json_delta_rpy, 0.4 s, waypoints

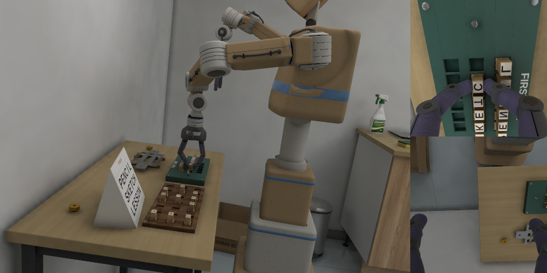R 354 -206 307, 0 0 -100, 0 100 0, 126, tips 0 -74 146, 0 74 147. L 379 156 41, 0 0 -100, 100 8 0, 9, tips 0 12 146, 0 -13 147. Base. Camera 170 1370 443, 13 -96 -23, -98 -16 11

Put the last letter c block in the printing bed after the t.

{"right": {"position": {"x": 0.1, "y": 0.0, "z": 0.0}}, "left": {"position": {"x": -1.8, "y": -0.3, "z": 1.6}, "rotation": {"roll": -0.1, "pitch": 0.0, "yaw": 0.0}, "grip": 0.15, "thumb": {"thumb_x": 0.0, "thumb_y": 6.0, "thumb_z": -0.3}, "index": {"index_x": 0.0, "index_y": -5.8, "index_z": -0.7}}, "base": {"forward": 0.0, "left": -0.1, "turn_left": 0.0}}
